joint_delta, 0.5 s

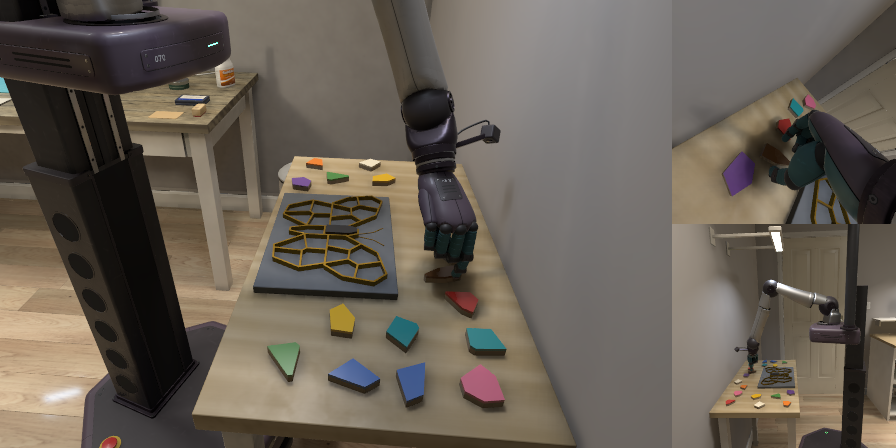R joints -23 72 -7 86 110 -31 -40, 582 53 38, 0 -1 -100, 58 -82 0, 28, tips 15 17 125, 15 77 126, 6 43 74, -10 40 66, -22 39 59. Torso joints 847. Base. Camera 614 -515 444, -31 78 -54, 93 38 2

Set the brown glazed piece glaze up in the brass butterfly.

R498528497480488509514490t500507500i500490500m500500499r500500500l500500500
